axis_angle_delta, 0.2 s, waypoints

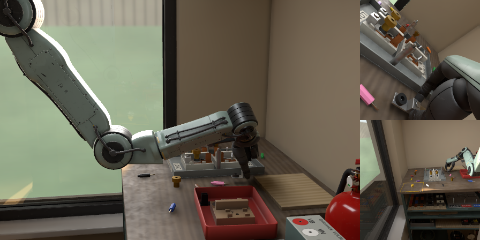R 713 67 43, 27 11 -96, 28 94 19, 6, tips 20 38 149, 22 73 150, 8 53 81, -13 49 72. Base. Camera 219 -1144 500, 22 95 -22, 97 -23 0

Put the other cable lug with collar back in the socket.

position: 1.5 5.5 3.3; rotation: 0.29 0.18 0.94 0.4; gripper: 0.0; thumb: 0.1 0.9 -0.3; index: 0.0 -1.0 -0.3; middle: 0.0 0.1 -0.5; ring: 0.0 0.2 -0.4
base: 0.0 0.0 0.0
